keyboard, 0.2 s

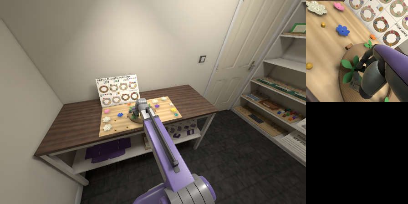R -153 671 630, 0 99 -11, -53 10 84, 0, tips 17 35 105, 19 60 104, 7 33 78, -8 30 71, -18 31 64. Base. Camera 735, 0 62 78, 100 0 0

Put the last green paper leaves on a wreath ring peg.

> f18 s1 z2 thumb -1 -8 4 index -1 9 2 middle 0 1 3 ring -1 0 4
